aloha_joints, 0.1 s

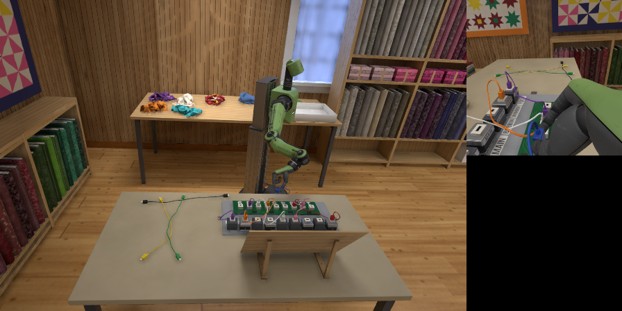R joints 24 66 56 -94 131, 323 -814 966, 15 -61 -78, -92 -38 12, 5, tips 16 32 124, 16 60 126, 7 45 63, -10 43 56. Torso joints 650. Base. Camera 651 -2012 1801, -39 79 -47, 88 47 6
[0.424, 1.143, 0.976, -1.648, 2.294, 0.05, 0.016, 0.032, 0.124, 0.016, 0.060, 0.126, 0.007, 0.045, 0.063, -0.010, 0.043, 0.056, 0.650, 0.000, 0.000, 0.000]

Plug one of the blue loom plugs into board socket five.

[0.384, 1.122, 0.950, -1.604, 2.351, 0.00, 0.017, 0.044, 0.120, 0.018, 0.047, 0.122, 0.007, 0.045, 0.063, -0.010, 0.042, 0.056, 0.650, 0.000, 0.000, 0.000]
